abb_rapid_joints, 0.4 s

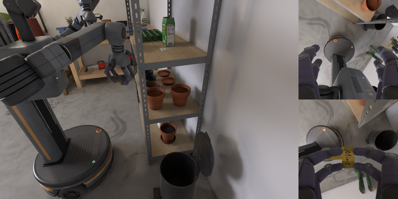R joints 117 61 -98 126 117 -91 99, 491 -151 876, -9 12 -99, 83 -54 -14, 23, tips 22 -21 155, 22 20 154, -22 24 155, -22 -24 155. L joints 139 83 -98 124 -52 106 -14, 340 219 1039, 5 -25 -97, 40 -88 25, 151, tips 22 88 176, 22 -88 176, -22 -88 176, -22 88 176. Torso joints 403. Camera 547 -934 1249, 10 83 -55, 98 -16 -6
T_ROB_R: MoveAbsJ [116.8,60.9,-97.7,126.5,117.1,-90.9,99.1], vmax, fine, tool0;
T_ROB_R: g_MoveTo 22.8;
T_ROB_R: Set_thumb [22.1,-21.5,154.8];
T_ROB_R: Set_index [22.1,20.5,153.9];
T_ROB_R: Set_middle [-22.1,24.4,155.1];
T_ROB_R: Set_ring [-22.1,-24.1,155.3];
T_ROB_L: MoveAbsJ [139.2,83.4,-97.7,124.4,-51.9,106.2,-14.0], vmax, fine, tool0;
T_ROB_L: g_MoveTo 151.3;
T_ROB_L: Set_thumb [22.1,87.6,175.9];
T_ROB_L: Set_index [22.1,-87.6,175.9];
T_ROB_L: Set_middle [-22.1,-87.6,175.9];
T_ROB_L: Set_ring [-22.1,87.7,175.9];
Set_torso [402.9];

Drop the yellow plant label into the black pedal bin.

T_ROB_R: MoveAbsJ [110.4,65.2,-105.1,123.5,102.8,-87.3,88.4], vmax, fine, tool0;
T_ROB_R: g_MoveTo 22.7;
T_ROB_R: Set_thumb [22.1,-21.3,154.8];
T_ROB_R: Set_index [22.1,20.4,154.0];
T_ROB_R: Set_middle [-22.1,21.4,154.5];
T_ROB_R: Set_ring [-22.1,-20.2,153.9];
T_ROB_L: MoveAbsJ [139.2,83.2,-97.7,124.4,-51.9,106.3,-14.0], vmax, fine, tool0;
